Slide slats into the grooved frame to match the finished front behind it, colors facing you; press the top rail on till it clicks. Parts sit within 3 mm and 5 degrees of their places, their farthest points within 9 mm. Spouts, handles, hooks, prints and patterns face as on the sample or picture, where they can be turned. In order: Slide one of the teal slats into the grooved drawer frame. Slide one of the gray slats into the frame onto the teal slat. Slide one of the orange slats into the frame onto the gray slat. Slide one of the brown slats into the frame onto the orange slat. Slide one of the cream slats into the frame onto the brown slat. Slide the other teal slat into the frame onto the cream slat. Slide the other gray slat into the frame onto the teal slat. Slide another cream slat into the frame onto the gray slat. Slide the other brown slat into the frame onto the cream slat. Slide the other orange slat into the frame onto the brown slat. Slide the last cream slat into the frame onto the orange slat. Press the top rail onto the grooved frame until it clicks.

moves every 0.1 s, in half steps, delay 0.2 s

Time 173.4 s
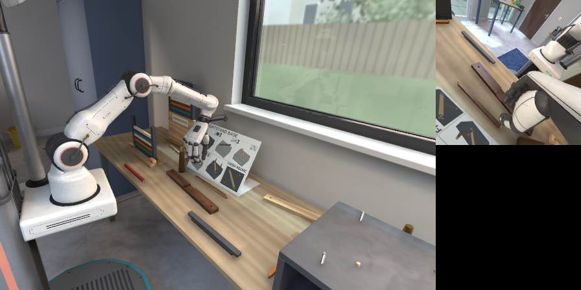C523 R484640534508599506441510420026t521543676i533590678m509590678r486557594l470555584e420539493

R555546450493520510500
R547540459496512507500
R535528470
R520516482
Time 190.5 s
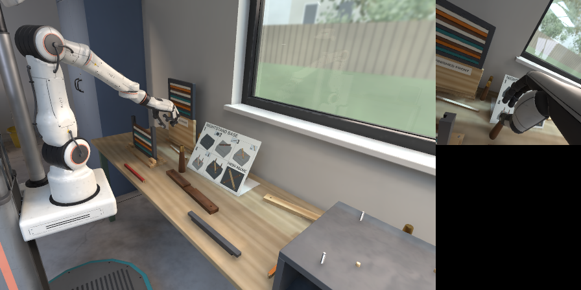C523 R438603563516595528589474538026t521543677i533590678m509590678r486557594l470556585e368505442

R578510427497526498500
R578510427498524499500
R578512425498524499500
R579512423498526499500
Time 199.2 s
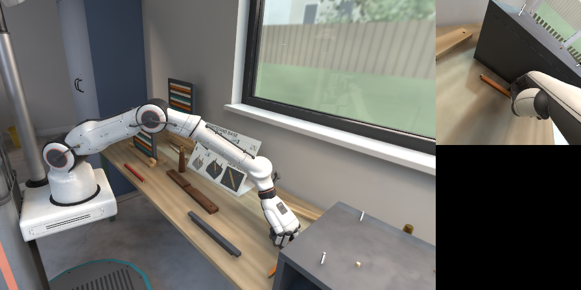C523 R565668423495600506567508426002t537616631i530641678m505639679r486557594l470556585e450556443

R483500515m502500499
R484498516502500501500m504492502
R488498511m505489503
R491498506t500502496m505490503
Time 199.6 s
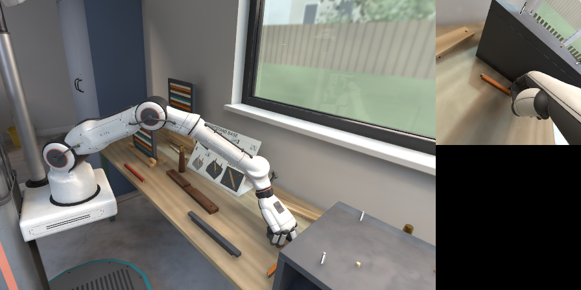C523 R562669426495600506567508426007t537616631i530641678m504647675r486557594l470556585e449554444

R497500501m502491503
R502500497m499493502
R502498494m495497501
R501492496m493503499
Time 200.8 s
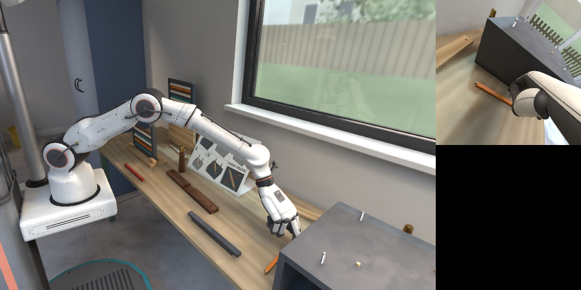C523 R562658426494600506567509426004t536616630i530641678m505641678r486557594l470556585e445548445

R502494497t495479523i504497501m504498500
R508492491497500498500t485426546i504491500m504493499
R512490489493500493500t486430541i503489500m503489500
R515490488489500488500i501490499m500488500
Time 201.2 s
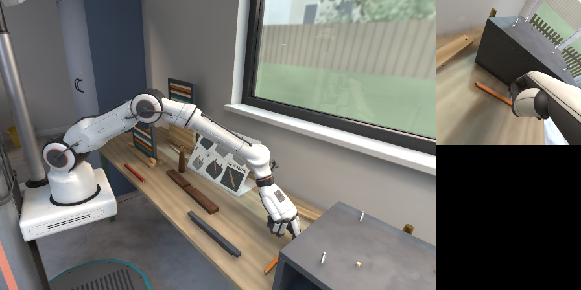C523 R562658426494600507567509426006t535613636i531640678m506640678r486557594l470556585e446548445

R516488487484500484500i500489500m500488500
R516488487481500482500i500488500m500488500
R516488487482500483500i500487500m500488500
R515488488486500488500i500488500m500488500
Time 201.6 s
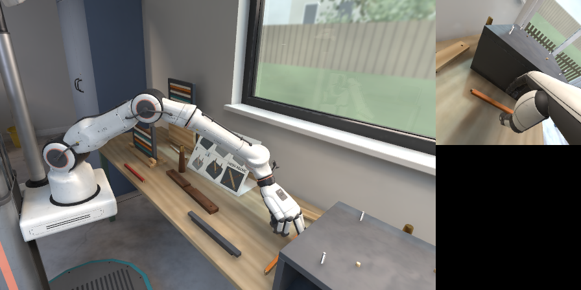C523 R566656423502600498567498426061t521544677i534626678m509625678r486557594l470556585e446548445

R512490489491500492500i500488500m500488500
R511492491493500496500i500488500m500488500
R506494492i500488500m500488500
Rt500497500i500488500m500488500
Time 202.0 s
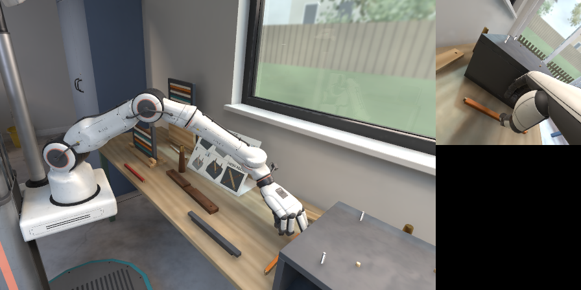C523 R570654419511599488566484427044t521543677i534609678m509607678r486557594l470556585e446548447

R498498499i500489500m500495500
Rt500498500i500495500m500495500
Rt500502500i500500499m500499500
Rt501511497i499497498m500494498r500500497l500500498
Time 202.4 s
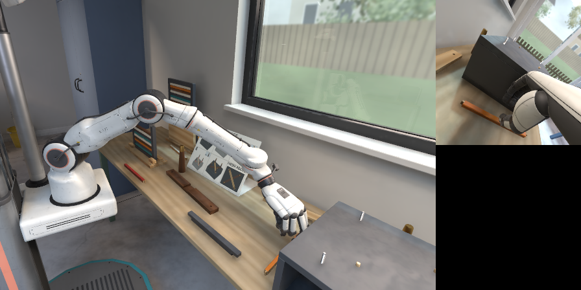C523 R572653418512598487566482427031t521541677i534593678m509593678r486557594l470556585e446549447

R497502501t500502499i500499500m500499499r500500499l500500499
R497512501502498501500t501507498i500495500m500496499r500500498l500500498
R497526501507496504500t501511497i499493499m500494498r500500496l501500496
R498538499510494509500t501515496i499492498m500492498l501501496
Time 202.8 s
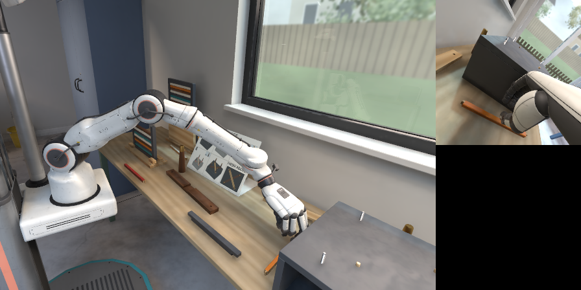C523 R572654418512598487566482427021t522547675i533590677m509589677r486557592l470556583e446549447

R500544500510494509500t499492503i500504501m500504502r500500503l500500503
R500550500508496506500r500500503l500500503
R497544501505498503500i501506502r500500503
R497530501502498501500r500500501l500500501
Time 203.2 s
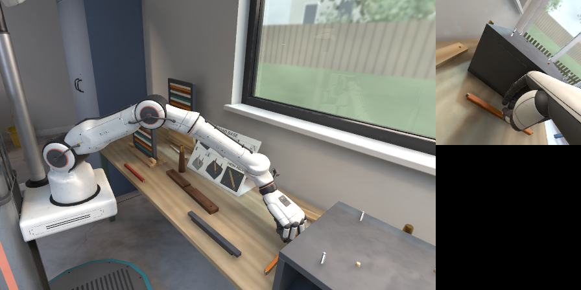C523 R571662419506600493570491429007t522555673i533584676m509584676r486557590l470556581e449554445

R499512502
hold
hold
hold
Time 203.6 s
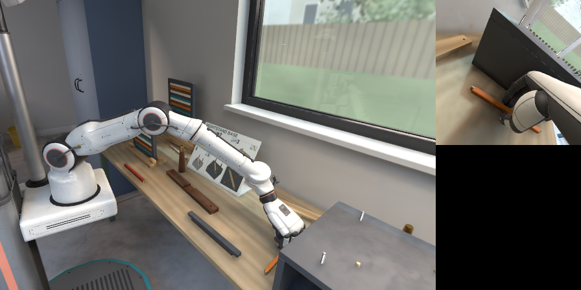C523 R571669419504600495571494430026t521543677i534591678m509590678r486557593l470556584e451558444

hold
R497500501
Rt500499500
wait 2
R498502499t500506500i500494500m500494500
R498504499t500510500i500489500m500489500
R498506499t501510497i499495498m500496498r499500499l501500499
Rt502523492i498489496m500490495r499501496l501500497
Rt503530489i498487495m499487494r500500496l501501496
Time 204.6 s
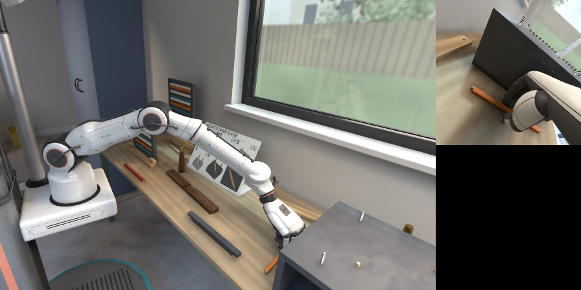C523 R571669419504600496571494430016t521547677i534585679m509584678r486557593l470556584e451558444

Rt503532488i497483494m499483493r500500496l501501496
Rt504533487i497483494r500500496l501501497
R498500499t504533486m499483492r500501496l500501497
R498492499t504532486m499484492r500501496l500501497
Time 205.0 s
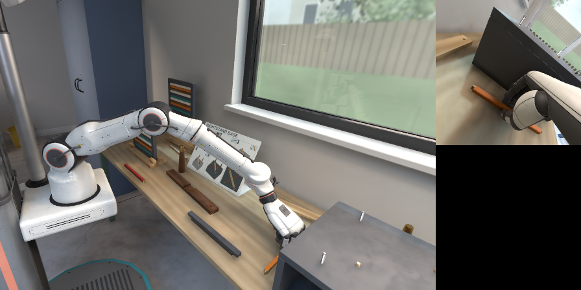C523 R572670419504600496571494430007t522553675i533582677m509582677r486557589l470557580e451558444

R498482499t503531488i497484494r500501496l500501497
R496468502t503529488i497485494m498485493r500501496l500501497
R490456508t503528489m498486493r500501496l500501497
R477448523t503526490i497487495m499487494r499501497l500501497
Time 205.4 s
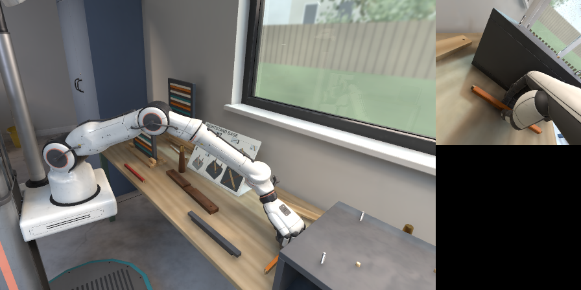C523 R572669419504600495571494430007t522553676i534581677m510582677r486558584l469558576e451558444

R463448540i498487495r499502498
R449444557t502525490
R439442565t502525491m499488494r500502499
R435442572500500500500t502524491
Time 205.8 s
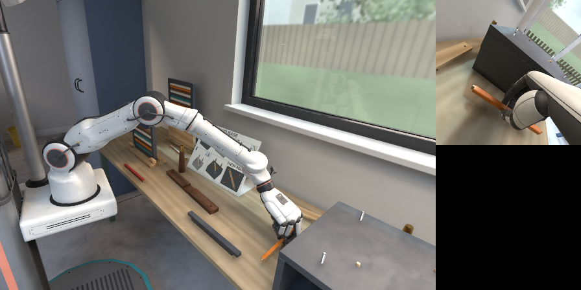C523 R567659423505600495571493430007t522553676i533582677m509582677r486559580l469559572e446548446

R432446572500500500500
R431448574499498497500
R429450573501498496500
R426452573502496489500
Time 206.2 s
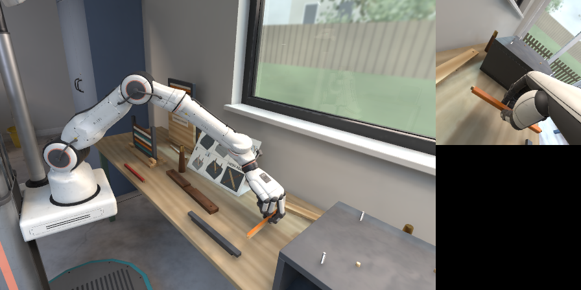C523 R554647438507600495571492430008t522553676i534581677m510582677r486561579l469560572e434533452

R426454573503494485500
R425456572505490482500
R424456574508488481500
R425460572508486484500
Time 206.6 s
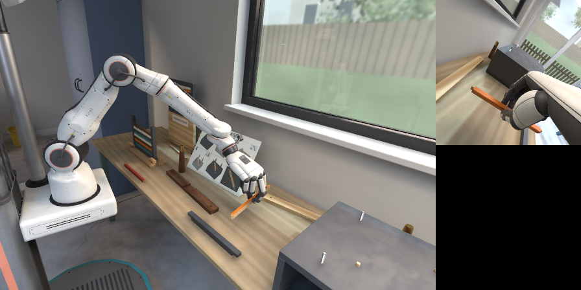C523 R540637454516599496572485432008t522553676i534581677m510582677r486561579l469560572e418521457

R426462573507482486500
R424464574507480490500
R425464575505478496500
R427466576500476500500
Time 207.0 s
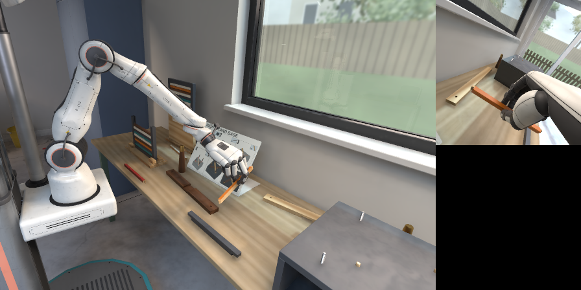C523 R525627470531595502576477439008t522553676i534581677m510582677r486561579l469560572e400511457

R428468574499476502500
R427470576501474503500
R428472574501474503500
R424474577499476504500
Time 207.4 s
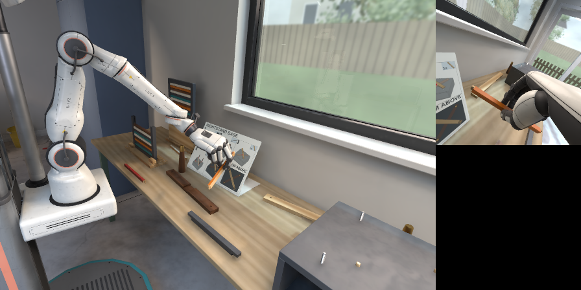C523 R509620487533594508584475452008t522553676i534581677m510582677r486561579l469560572e385507454

R424476577499476504500
R427478576501474503500
R426480578501474503500
R425482579501474503500
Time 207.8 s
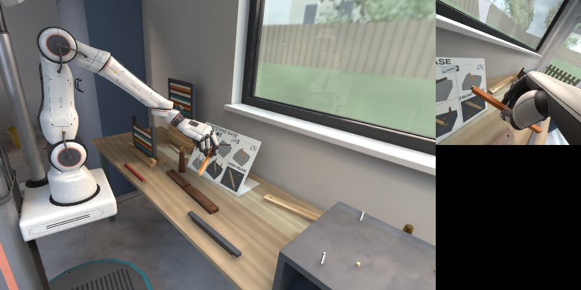C523 R493614504530594513591475468008t522553676i534581677m510582677r486561579l469560572e374505449

R424484577501474503500
R425486575501474503500
R424486577502474504500
R426486578502474504500
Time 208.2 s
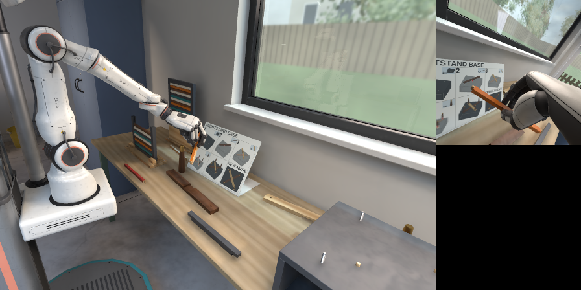C523 R476610521527595517596475486008t522553676i534581677m510582677r486561579l469560572e368505444

R426484578501476503500
R424484577502474501500
R425484575503474502500
R424482577502474504500
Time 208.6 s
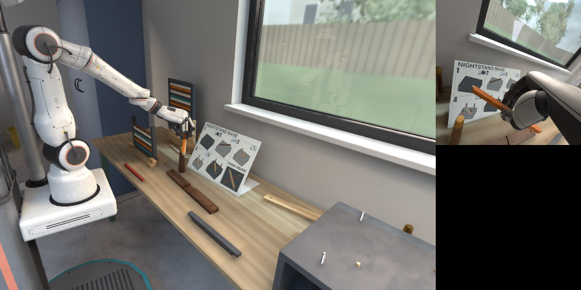C523 R460607538523595521597476503008t522553676i534581677m510582677r486561579l469560572e367505441

R423480578501474503500
R424480577502474501500
R424478577502476501500
R426480578502476501500
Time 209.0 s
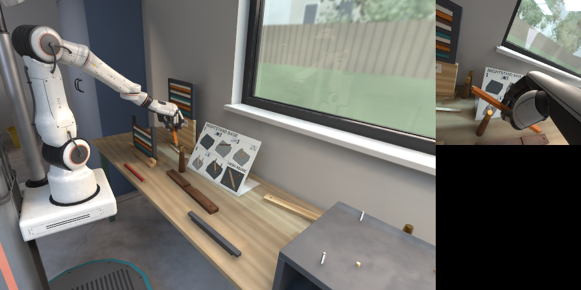C523 R443604555519595526595476520008t522553676i534581677m510582677r486561579l469560572e368505441

R423482578502474501500
R423484578501474498500
R423486578498476496500
R421492577494478491500
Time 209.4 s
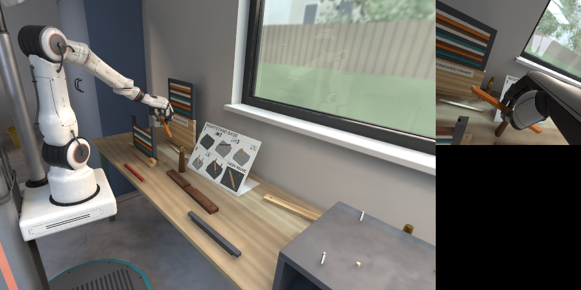C523 R427600572515595528590475537008t522553676i534581677m510582677r486561579l469560572e369505445

R420496579492478490500
R421502577492482487500
R421506577490486486500
R420514576492488487500
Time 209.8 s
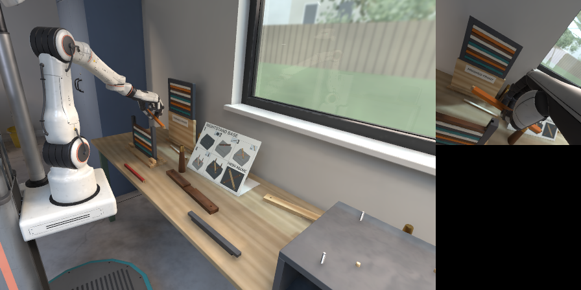C523 R410598589516595526581472552008t522553676i534581677m510582677r486561579l469560572e370506456

R423520571493492488500
R434522562497494491500
R446520551499496494500
R466514533
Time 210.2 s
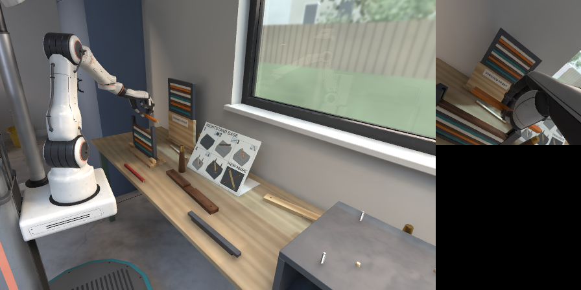C523 R393601605524595520573468561008t522553676i534581677m510582677r486561579l469560572e366510474

R479508517500498500500
R491502506
hold
R501498498
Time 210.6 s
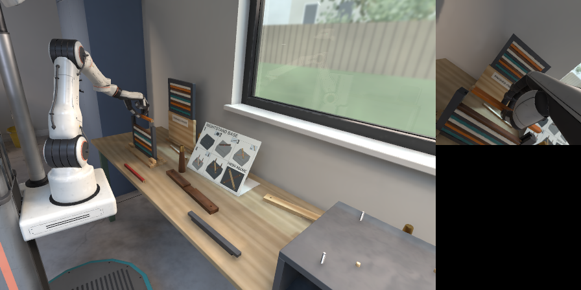C523 R384605614527594519571467562008t522553676i534581677m510582677r486561579l469560572e363514483

R501498498502500501500
hold
hold
hold
R499498497
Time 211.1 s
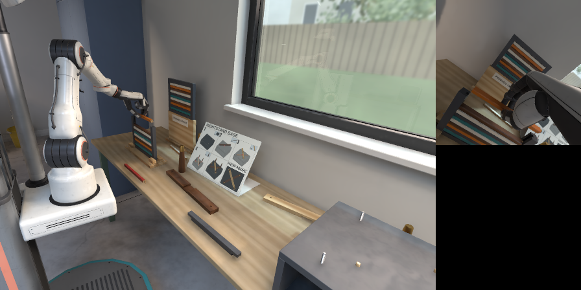C523 R384605614526594520571467562008t522553676i534581677m510582677r486561579l469560572e363514484

R501498496
R502498494
hold
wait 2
R501508498497500501500
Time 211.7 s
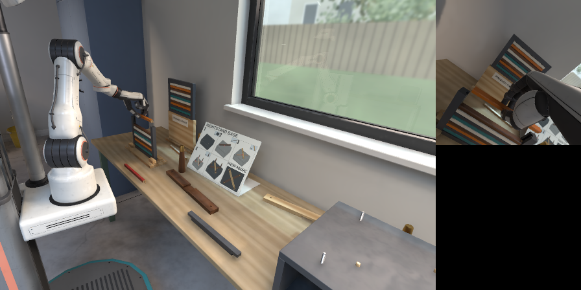C523 R384605614526594520571467562008t522553676i534581677m510582677r486561579l469560572e363514483

R500516500494500501500
R500518500494500501500
R501514498
R499510494498498499500
R496506495500496500500
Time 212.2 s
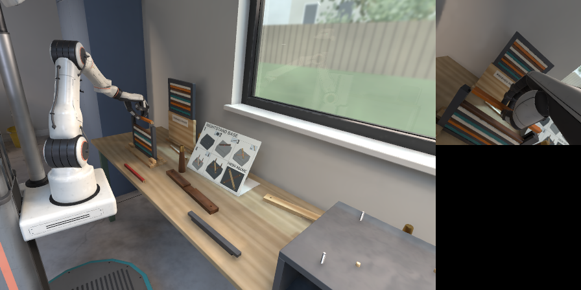C523 R384608614526595517571469563008t522553676i534581677m510582677r486561579l469560572e363515485

R493502500
R495500504502500501500
R498502503503502502500
R500504500505500503500
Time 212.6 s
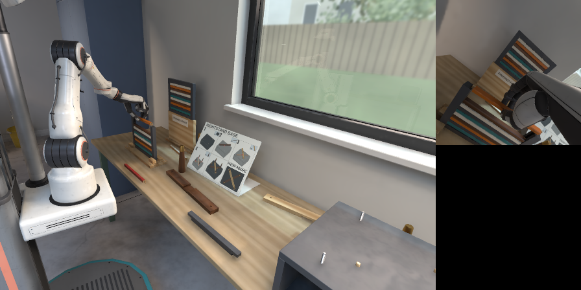C523 R384610614526595517570470565008t522553676i534581677m510581677r486561579l469560572e363515485

R499504497505500503500
R499502497505500503500
R496504495503502502500
R494504491499502502500
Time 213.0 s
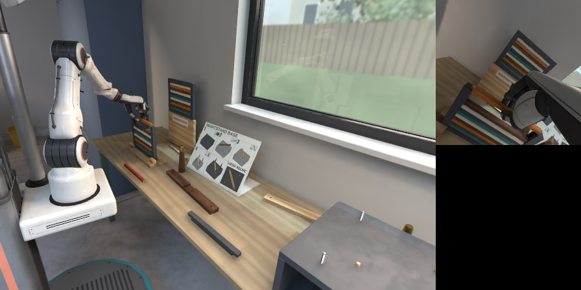C523 R383611614524595519571469563008t521553676i534581677m509582677r486561579l469560572e363515485

R496502492497502505500t503525490
R499502494492502509500
R506502499487500515500t503525491i497485495m498485494
R511502502484498520500t503526490i497485494m498484493
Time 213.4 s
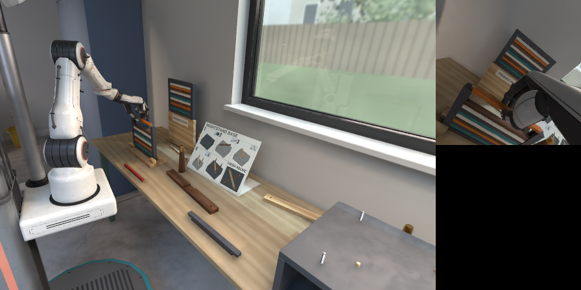C523 R383611614522596520573470562008t522554675i534582678m510583677r486561579l469560572e363514485

R512500503480498523500
R509498504482500519500m499486494
R506500502491500513500
R504502498t503526490i497487495m499487494
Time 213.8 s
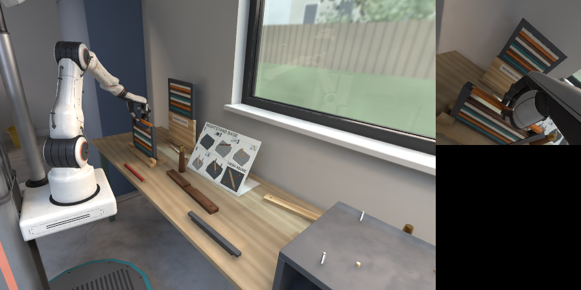C523 R384612615509599508575488565007t521553676i534581677m509582677r486561579l469560572e365516488

R501500496500500500500
hold
hold
hold
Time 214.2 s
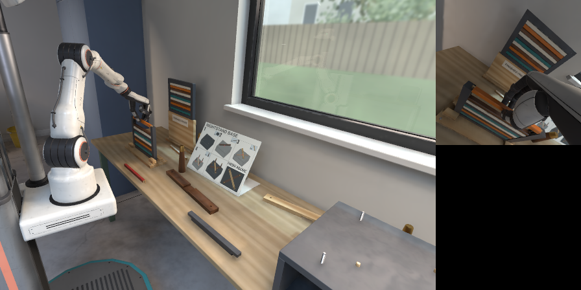C523 R384613615504600503576495565007t521553676i533581677m508582677r486561579l469560572e366516489

R501502498
R501508498
R500518500
R500528500
R500532500
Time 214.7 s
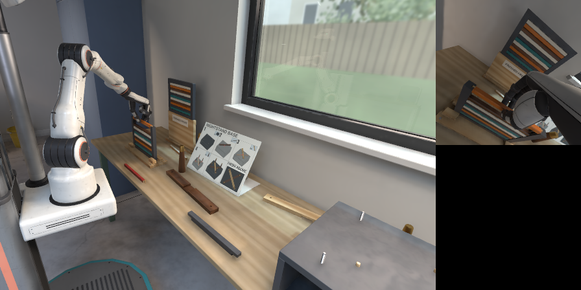C523 R384614615504600503576495565007t521553676i533581677m508582677r486561579l469560572e366517490

R501530498
R501522498
R501514498
hold
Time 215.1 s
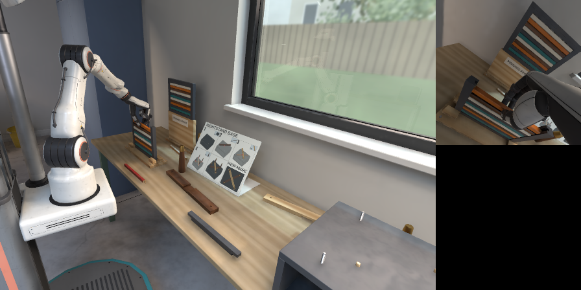C523 R384621615504600503576495565007t521553676i533581677m508582677r486561579l469560572e366518492

hold
R501500498t502520493i499490496m500490496
R501498498t501507498i500497499m500497499
Rt500499500i500501500m500501500
R501498498t500499500i499501500
R501490498t500499500i499502500m500502500
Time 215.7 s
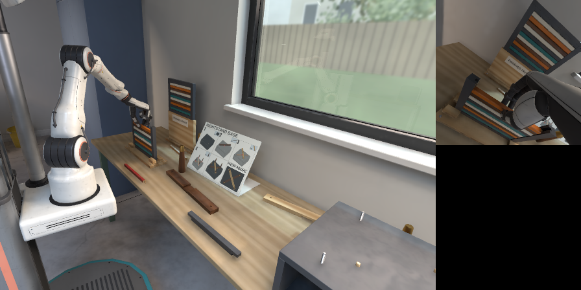C523 R384622615504600503576495565010t521551676i533582677m508582677r486561579l469560572e366518493

R501482498t500499500i500502500m500502500
R501466498t500494500i500506500m500506500r500499502l500499502
R504456498t501493500i501505500
R516450501r500497508l501497507
R533452505i501502500m501502500r500498506l501498504
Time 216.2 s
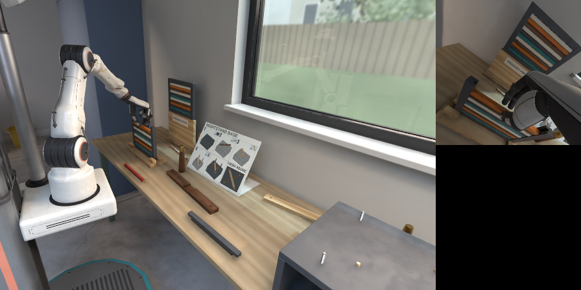C523 R384618615504600503576495565016t521548676i533586677m508586677r486560580l469559572e366518491

R557462512501500498500l501498507
R575478514r500500503l501499506
R583504517504500498500i500500501
R586524519505500496500i500500501r500500503
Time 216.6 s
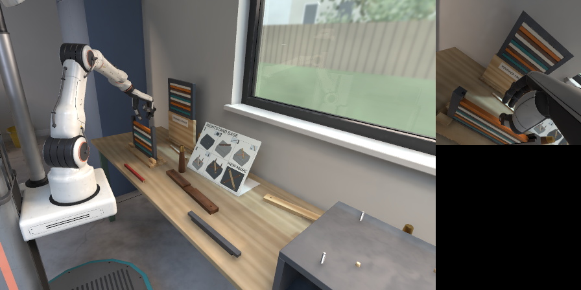C523 R391609617504600504576494565026t521543676i534590677m509590677r486558587l469556579e368517490

R584546518508502496500r500500503l500500501
R576558515511506495500r500500503
R569568513513508495500r500500503
R564572512512508493500l501500501
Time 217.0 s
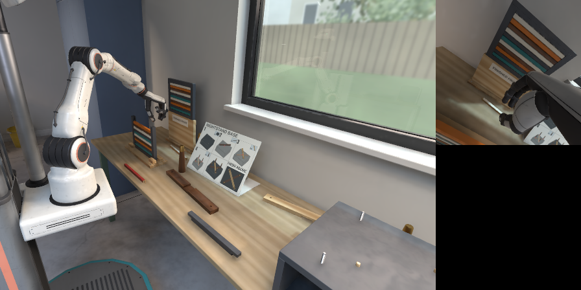C523 R410613622506600506576491565026t521543676i534590678m509590677r486558591l469555584e374520494

R563576511508508496500
R557578512505508496500
R555580511501508496500
R550580512498508496500
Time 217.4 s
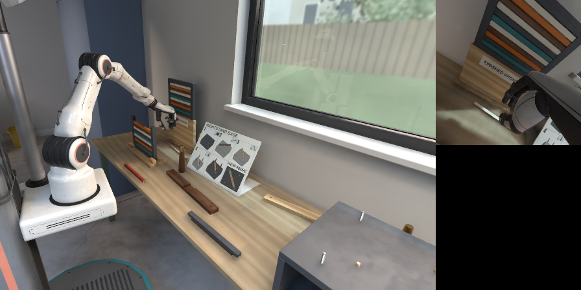C523 R425629625509599512579485560026t522543676i534590678m509590677r486558594l470555585e379526502

R542570509498506496500
R532556507498504496500
R521534505
R513520502
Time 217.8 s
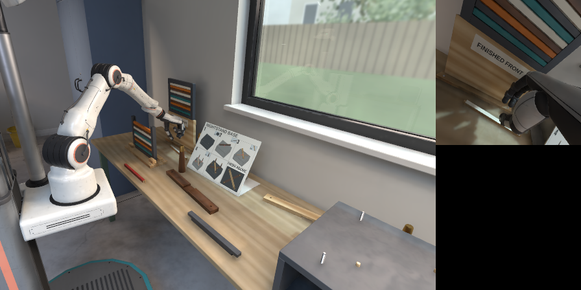C523 R436646628512599509582485556026t522543676i534590678m509590677r486558594l470555585e384536511

R506508499
hold
R498498496500500500500
hold
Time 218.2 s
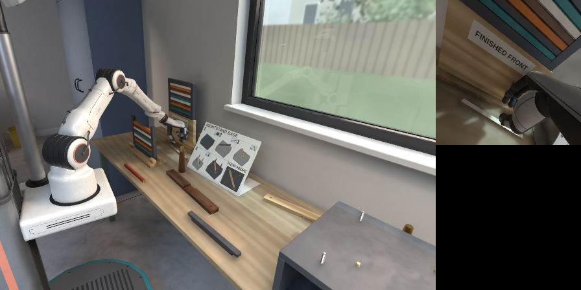C523 R440652629513599509582484555026t522543676i534590678m509590677r486558594l470555585e386540514

hold
R500506500
R500518500498500503500
R497538501493502510500
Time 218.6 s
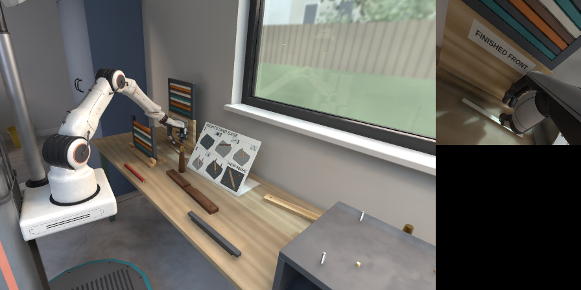C523 R440652629513599509582484555026t522543676i534590678m509590677r486558594l470555585e386540514

R495552504493504514500
R496558502495502511500
R498550499497500505500
R499536497
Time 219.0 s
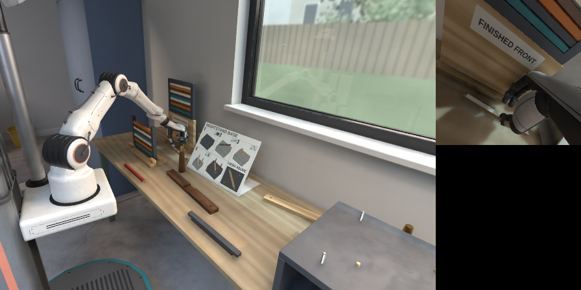C523 R439660629506600504584492554026t522543676i534590678m509590677r486558594l470555585e388546518

R498520499
R498506499
hold
hold
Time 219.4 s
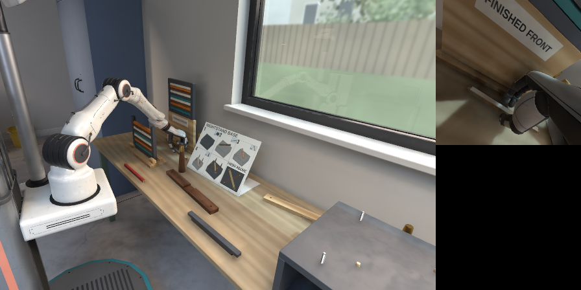C523 R438669630504600502584495554026t521543676i534590678m509590677r486558594l470555585e389551521

hold
R499502497
R499504497
hold
